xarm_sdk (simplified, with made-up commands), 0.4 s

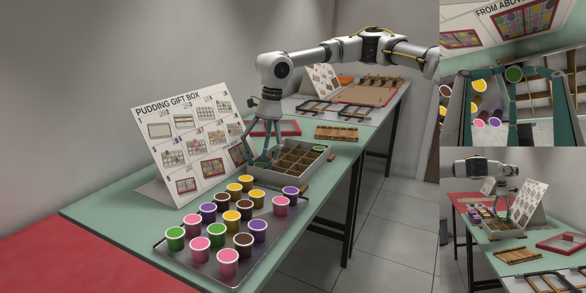R 597 -151 55, 12 11 -99, -74 -65 -16, 46, tips 0 -29 199, 26 15 199, -25 15 200. Base. Camera 204 710 482, 50 -79 -37, -85 -52 -4
arm.set_servo_cartesian([597.2, -150.9, 54.6, -170.8, 0.2, -48.9])
arm.set_gripper_position(226)
arm.move_thumb(0.0, -29.5, 199.0)
arm.move_index(25.9, 15.5, 199.4)
arm.move_middle(-25.3, 14.6, 199.7)
base.move(0.0, 0.0, 0.0)

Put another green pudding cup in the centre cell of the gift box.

arm.set_servo_cartesian([591.0, -108.9, 84.5, -172.0, 0.2, -46.9])
arm.set_gripper_position(250)
arm.move_thumb(0.0, -32.2, 199.0)
arm.move_index(28.0, 16.3, 199.4)
arm.move_middle(-28.2, 16.6, 199.7)
base.move(0.0, -0.1, 0.0)
